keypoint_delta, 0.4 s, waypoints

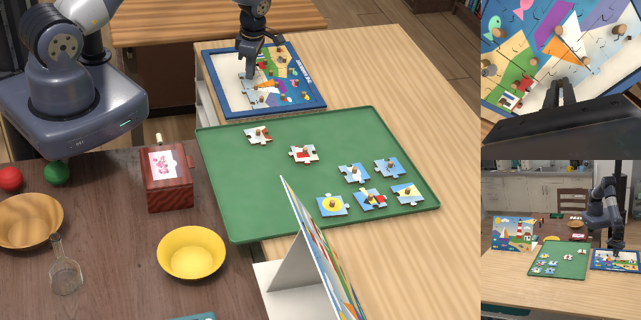R 62 981 1484, 0 100 0, -27 0 -96, 11. Base. Camera 1011, 2 66 75, 100 -3 0

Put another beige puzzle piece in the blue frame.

R501501501504499518494499481 B500500500
